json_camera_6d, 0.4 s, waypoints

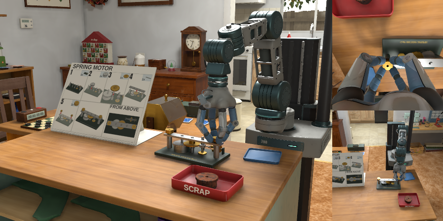R 156 81 1153, 1 97 23, -18 -22 96, 21, tips 0 -20 156, 20 0 157, 0 20 157, -20 0 157. Base. Camera 423, -1 -97 -23
{"arm": {"position": [0.156, 0.081, 1.153], "rotation": [-0.983, 0.054, -0.175, -0.182, -0.220, 0.958], "gripper": 0.021, "thumb": [0.000, -0.020, 0.156], "index": [0.020, 0.000, 0.157], "middle": [0.000, 0.020, 0.157], "ring": [-0.020, 0.000, 0.157]}, "base": [0.000, 0.000, 0.000]}

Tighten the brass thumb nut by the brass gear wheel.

{"arm": {"position": [0.156, 0.080, 1.152], "rotation": [-0.911, -0.086, 0.404, 0.413, -0.208, 0.886], "gripper": 0.028, "thumb": [0.000, -0.025, 0.157], "index": [0.024, 0.000, 0.158], "middle": [0.000, 0.024, 0.157], "ring": [-0.024, 0.000, 0.157]}, "base": [0.000, 0.000, 0.000]}
